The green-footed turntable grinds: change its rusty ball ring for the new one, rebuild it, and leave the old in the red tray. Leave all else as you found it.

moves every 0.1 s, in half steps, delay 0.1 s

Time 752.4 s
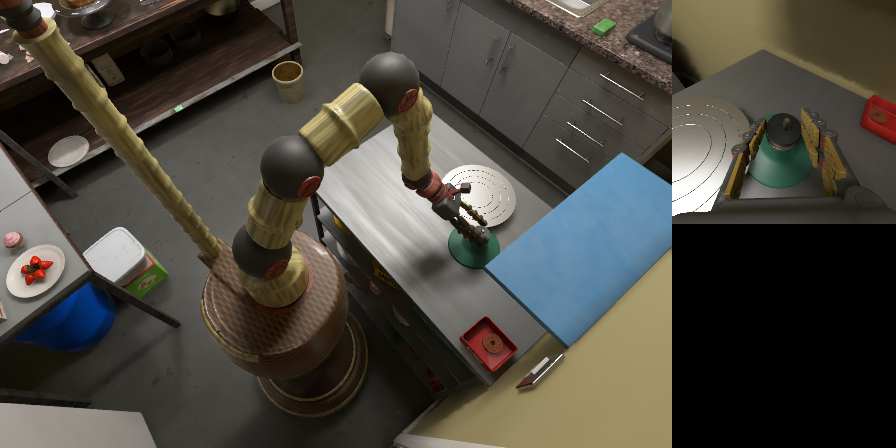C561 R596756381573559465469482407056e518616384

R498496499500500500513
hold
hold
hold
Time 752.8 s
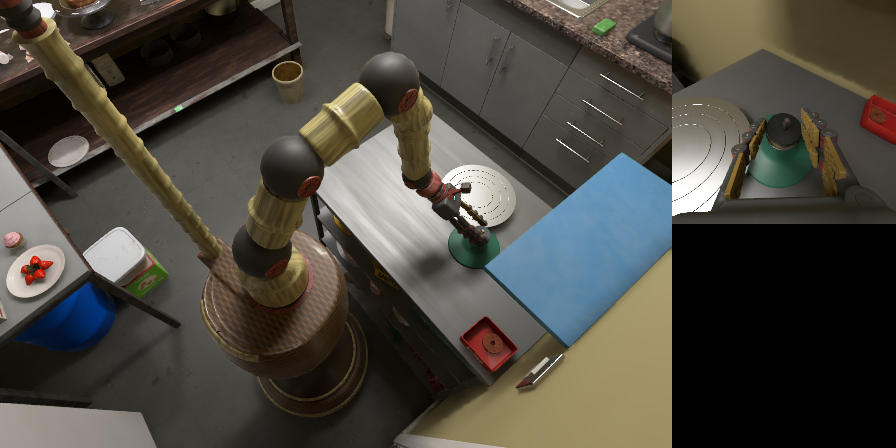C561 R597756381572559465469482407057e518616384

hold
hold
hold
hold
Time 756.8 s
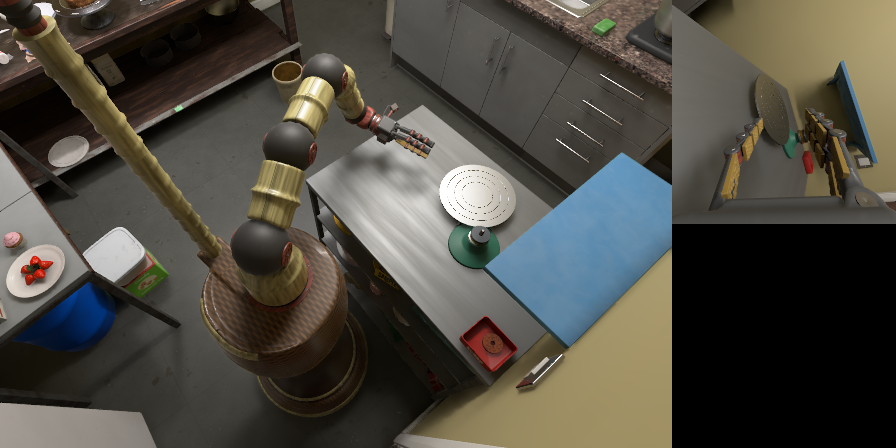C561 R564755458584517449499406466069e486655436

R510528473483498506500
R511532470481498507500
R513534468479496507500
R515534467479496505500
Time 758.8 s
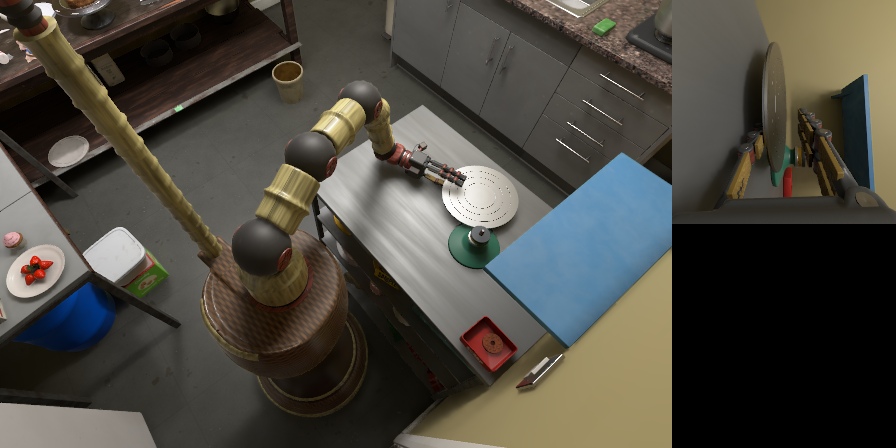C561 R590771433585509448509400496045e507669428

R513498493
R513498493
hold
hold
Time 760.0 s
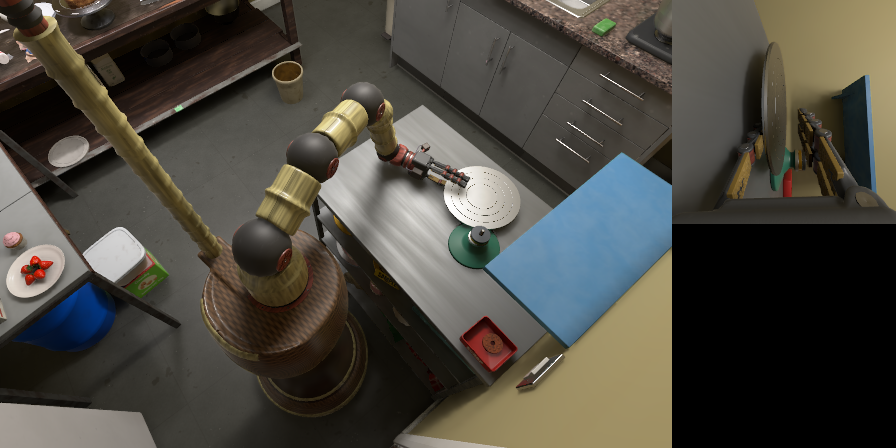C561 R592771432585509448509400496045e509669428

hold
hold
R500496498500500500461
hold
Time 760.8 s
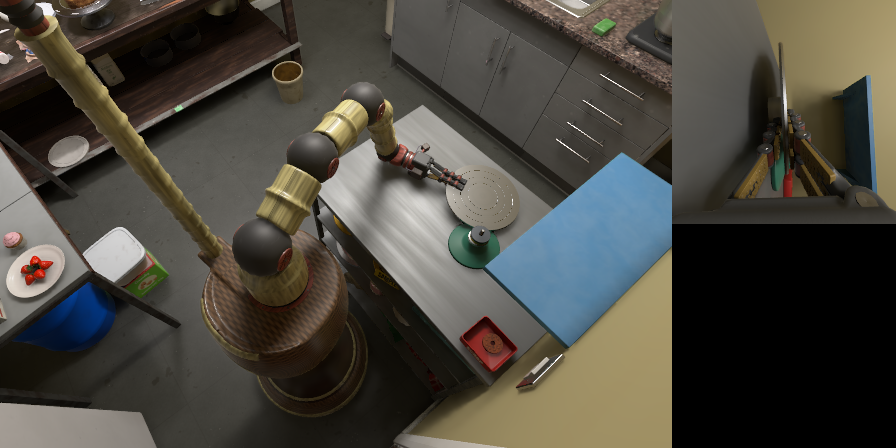C561 R592772432585510448509401496007e509669428

R499486496
R499474496
R501456498
R501440498
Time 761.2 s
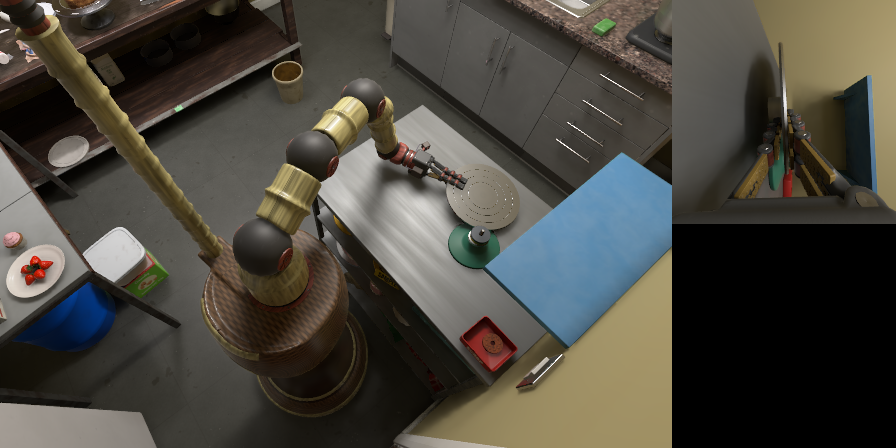C561 R592768432585512449511401495007e508664427

R499422494
R498406490496502493500
R495398479495502489500
R488398462493504487500
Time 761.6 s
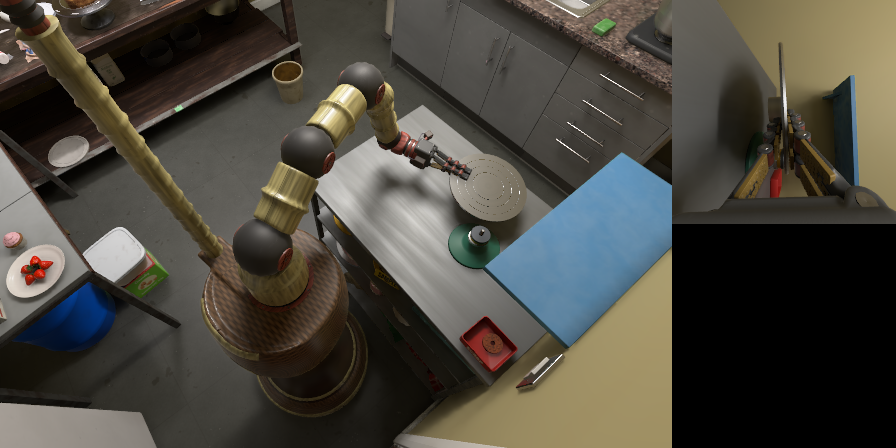C561 R592753431585511448510401496007e507653425

R482414436493504487500
R476442413493504489500
R469474394493504489500
R468492390493504489500
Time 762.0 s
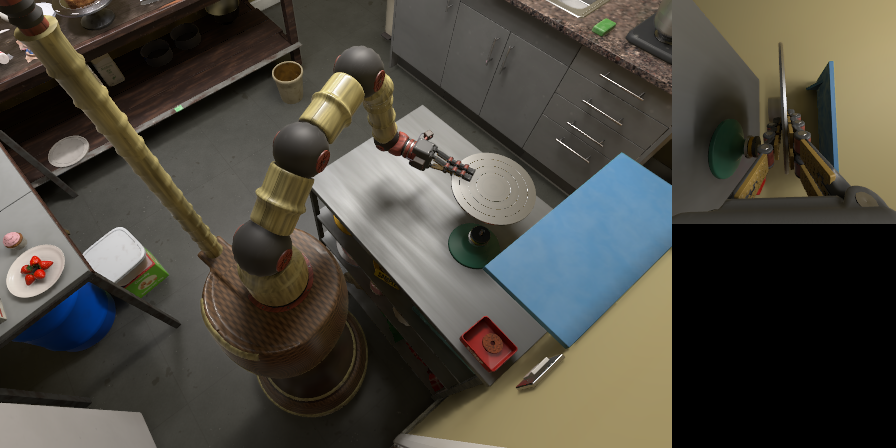C561 R588738416585505447505400499007e506638419

R470506396493504489500
R472516404494504491500
R477516423494504491500
R482510447
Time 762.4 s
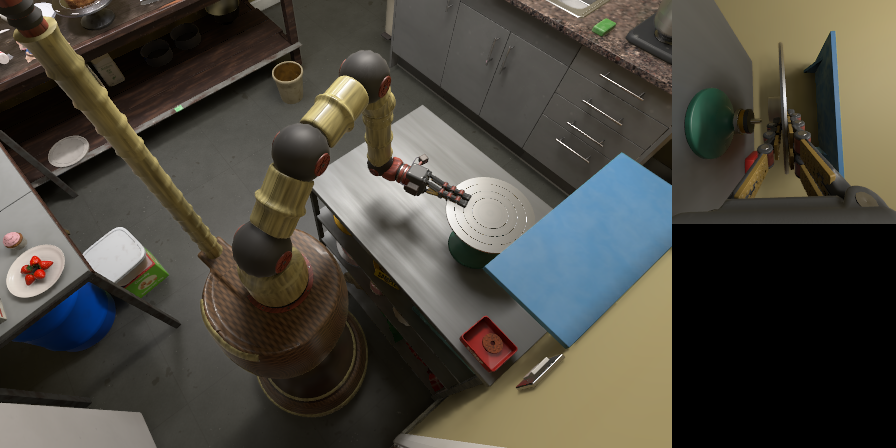C561 R581741394584500446501400502007e510638414

R491504471
hold
hold
hold
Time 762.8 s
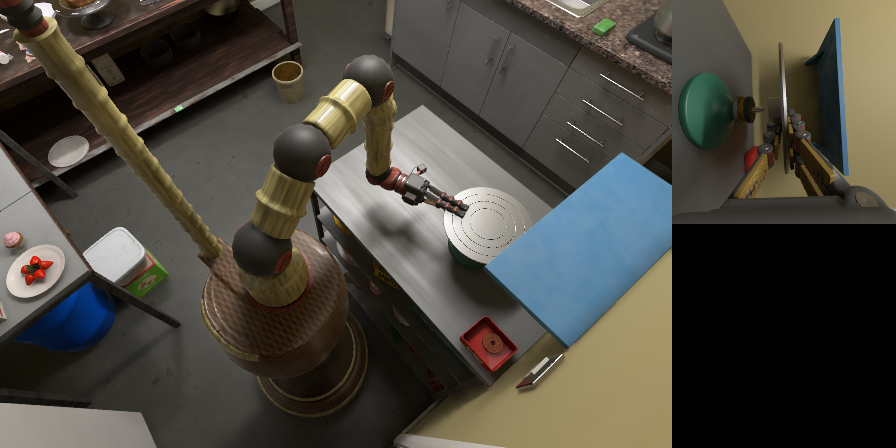C561 R580743390584499445500400502007e511639413

R498494499496500493500
Re515516517
R500502498496500491500
R500508500496500491500
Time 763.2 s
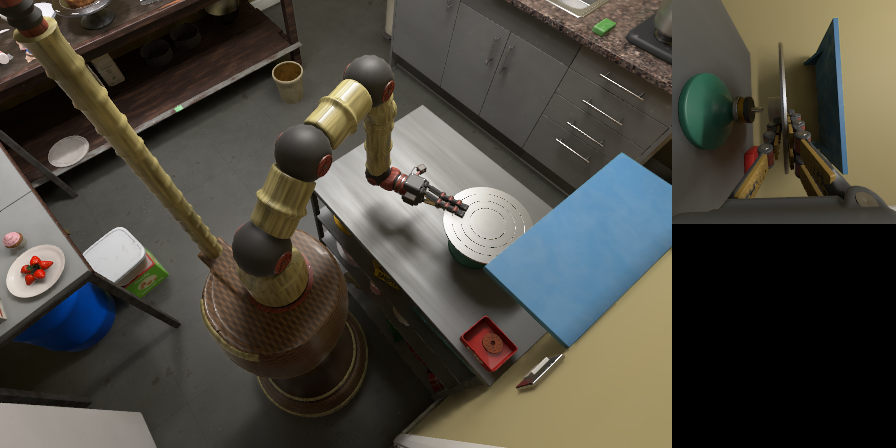C561 R580743391584497445498400502007e512641414

R498512499
R498512499497500495500
R499512496
R500514498
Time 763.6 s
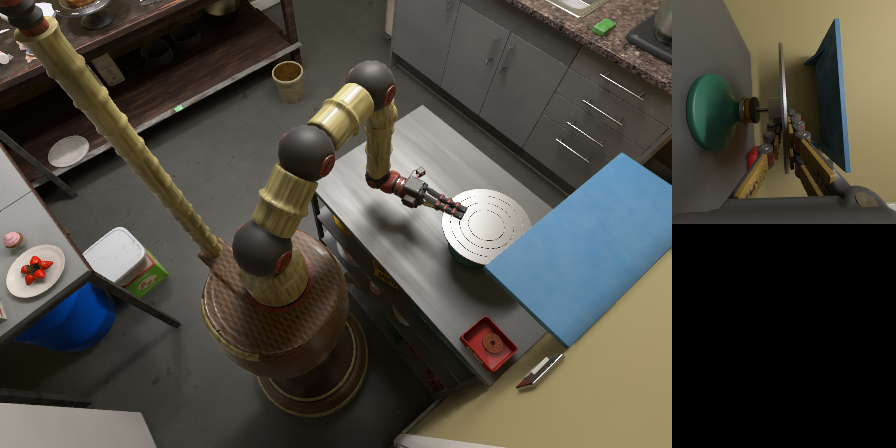C561 R580747391583495445497400503007e512646416

R500516498
R500516498
R500512498498500499500
R500508498500500500500
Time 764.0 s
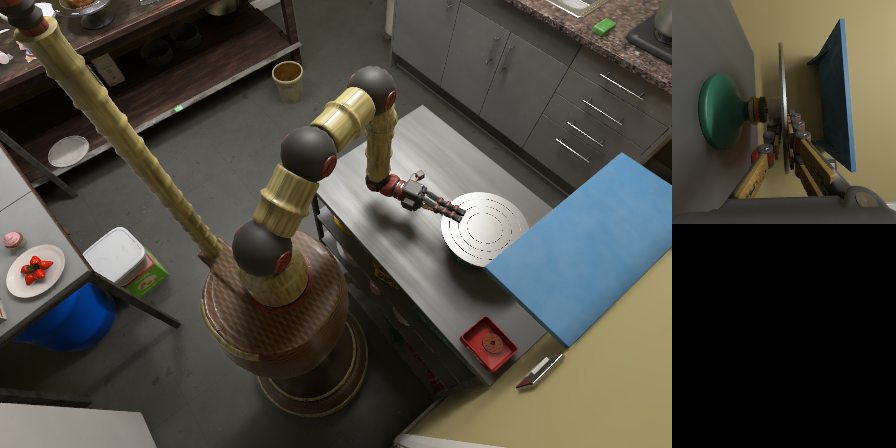C561 R580751391583496445497400503007e513649417

Re506500507
hold
hold
hold
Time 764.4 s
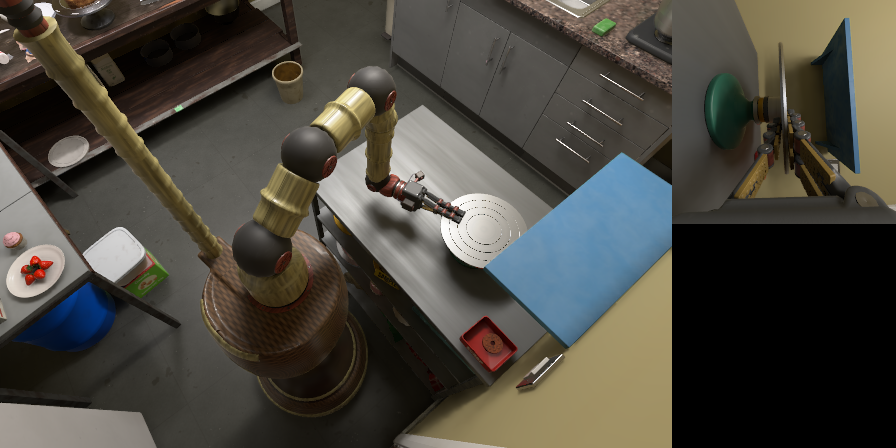C561 R580753391583498445499400502007e513649417

hold
hold
R498494499
hold
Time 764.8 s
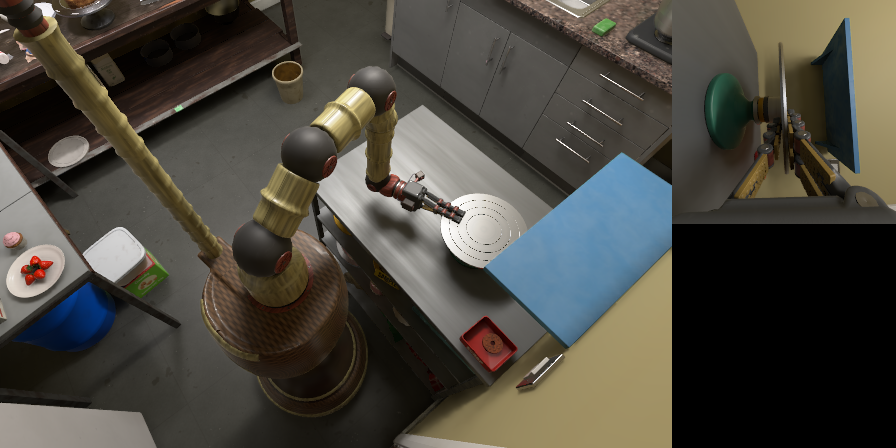C561 R580753391583498445499400502007e513649417

hold
R498496499500500500540
R498496499500500500540
R496498499500500500540
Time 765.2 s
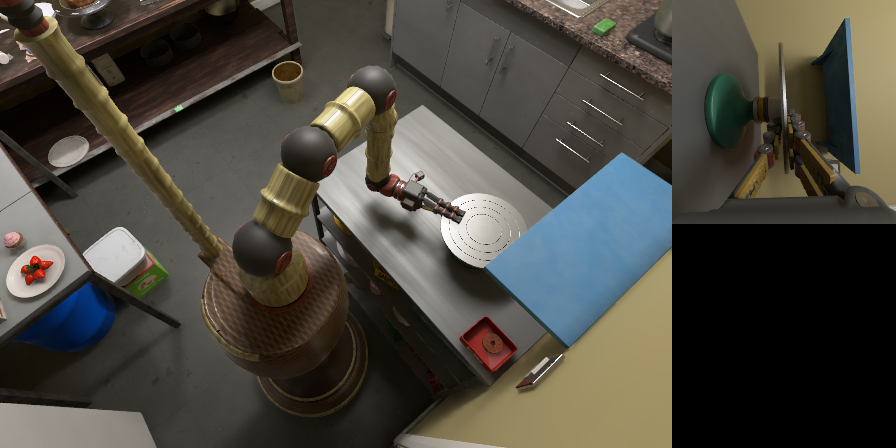C561 R580752391583499445499400502007e513649417

R498500500500500498540
R500500498500500498540
R501500498500500500540
R499498496500500500540
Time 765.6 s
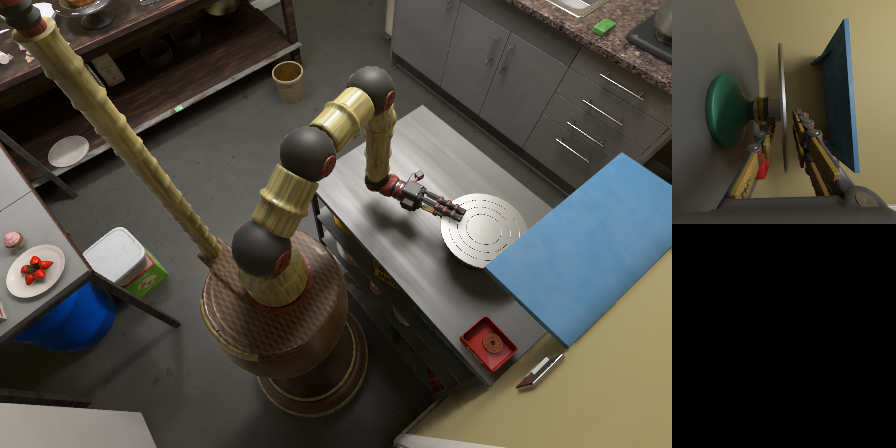C561 R579753391584498445499400502038e513649417

R497496497500500500540
R490496502500500500540
R482496511500500500540
R465498523500500500540
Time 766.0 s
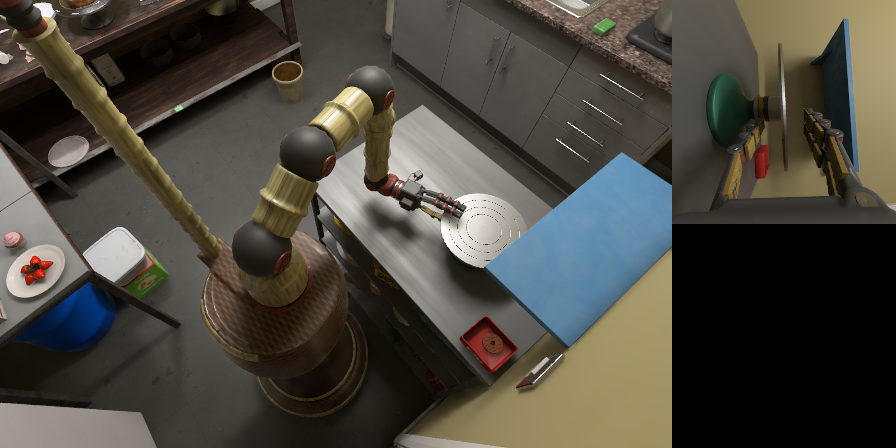C561 R577752392583498445499400502073e511649418

R448498532500500500540
R437498538500500500540
R436498539500500500540
R439498538500500502532
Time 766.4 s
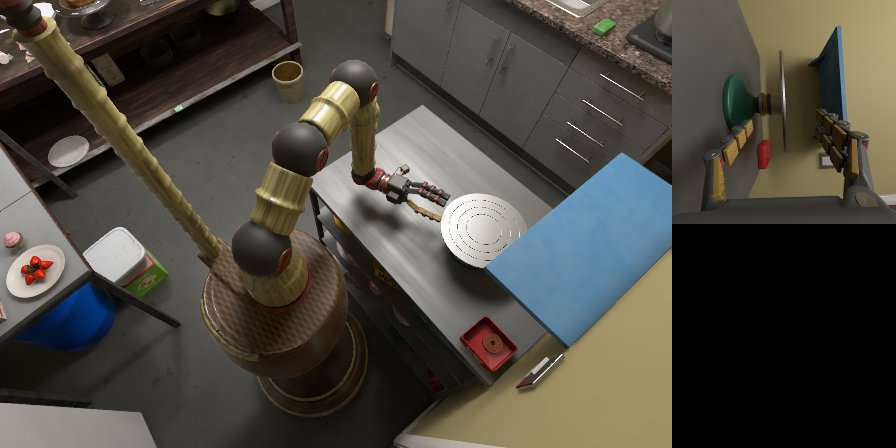C561 R565753400584497445499400503109e500650425

R445498535
R457496525
R473496515
R489498505
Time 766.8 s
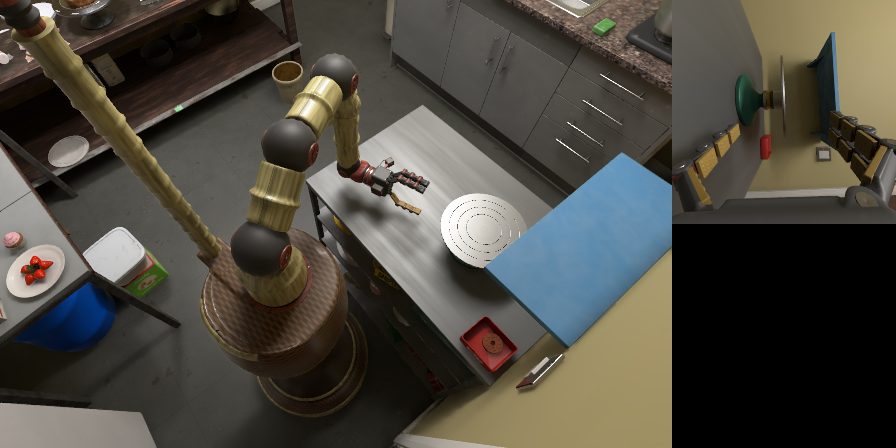C561 R556752406584498445499400503132e493649429

R498498500
hold
hold
hold
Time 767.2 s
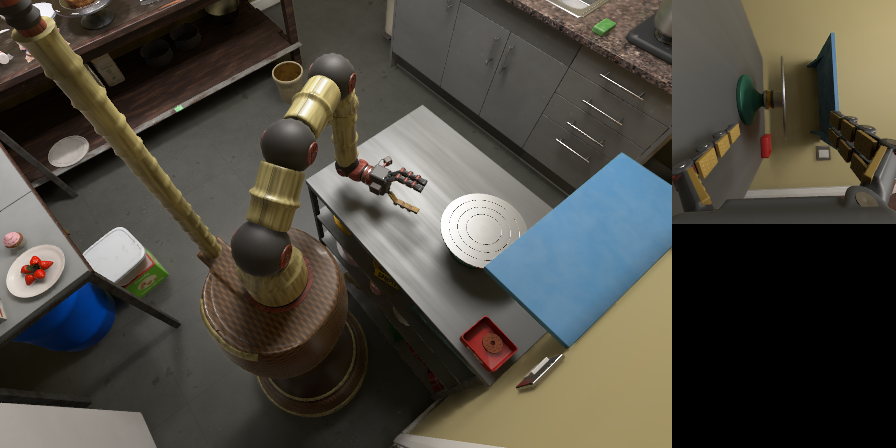C561 R555753407584498445499400503132e491649429

hold
hold
hold
hold
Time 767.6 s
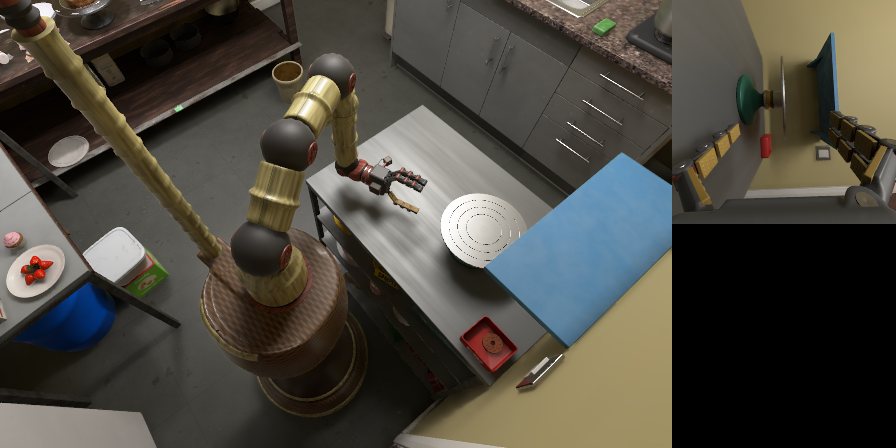C561 R555753407584498445499400503132e491649429

hold
hold
hold
hold
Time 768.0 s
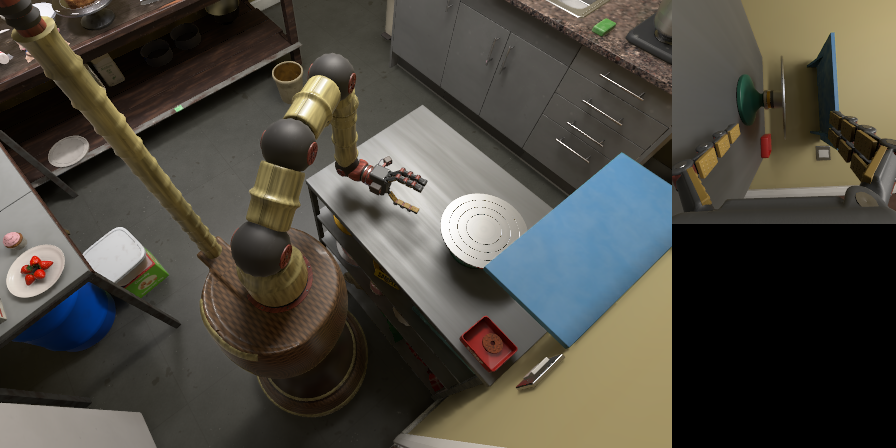C561 R555753407584498445499400503132e491649429

hold
hold
hold
hold
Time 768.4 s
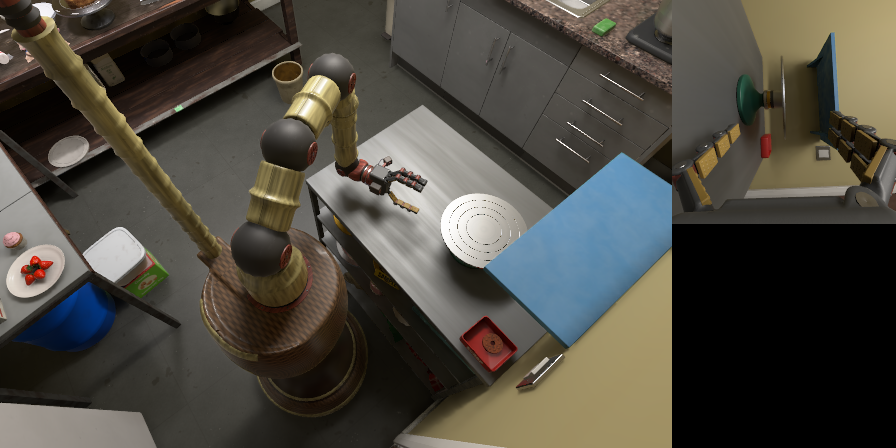C561 R555753407584498445499400503132e491649429

done
